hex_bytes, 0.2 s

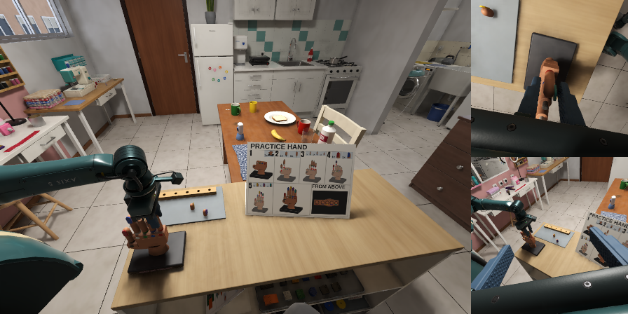R 226 66 122, -67 35 66, 69 -3 72, 110. L -228 449 314, 0 100 2, 14 2 -99, 26. Base. Camera 637, 0 59 81, 100 0 0

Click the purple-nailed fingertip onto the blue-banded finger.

8008008008008008000008017F96CB7FE8007C8C46800800800
